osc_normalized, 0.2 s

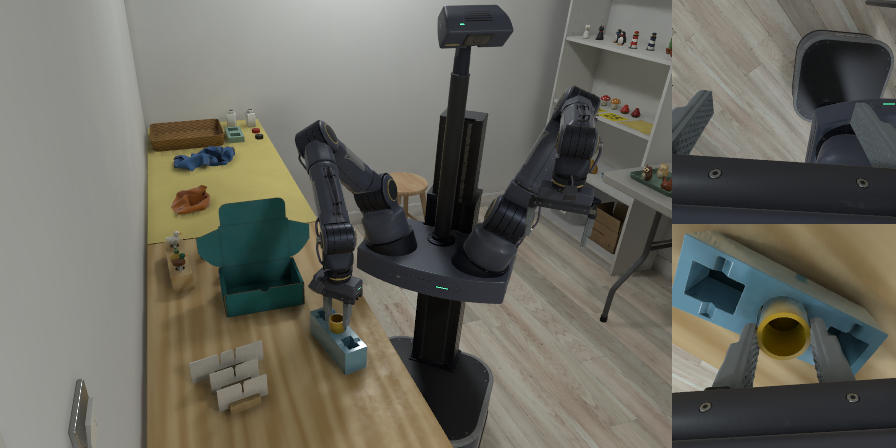R 530 -118 95, 0 0 -100, -8 -100 0, 39. L 304 326 319, 0 0 -100, 0 -100 0, 110. Base. Camera 1485 307 917, -80 -36 -47, -41 91 1

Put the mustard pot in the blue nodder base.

[0.000, 0.000, -0.057, 0.000, 0.000, 0.000, 0.49, 0.000, 0.000, 0.000, 0.000, 0.000, 0.000, -1.00, 0.000, 0.000, 0.000]
